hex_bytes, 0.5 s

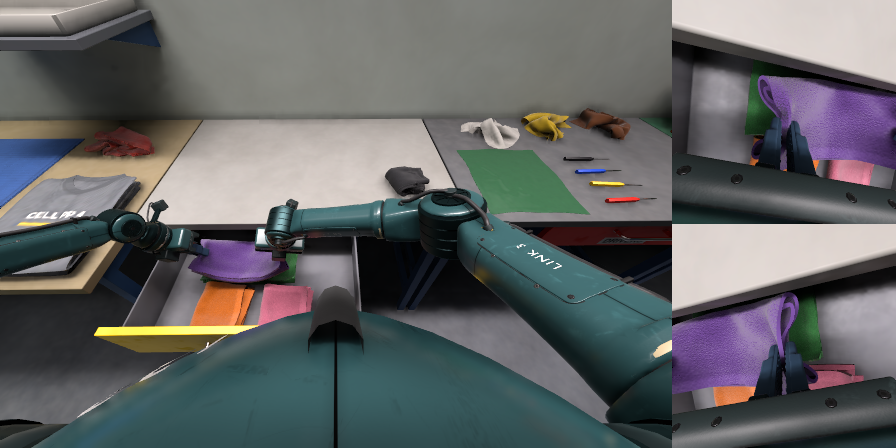R -159 557 369, -26 92 31, 97 24 8, 6. L -369 555 365, 26 92 31, 97 -25 -7, 8. Base. Head 0 50. Camera 1308, 0 77 64, 100 0 0

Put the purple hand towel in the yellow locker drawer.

8AD85792F7E68147F0F568B87B392F81E8267FEF62800800800800800
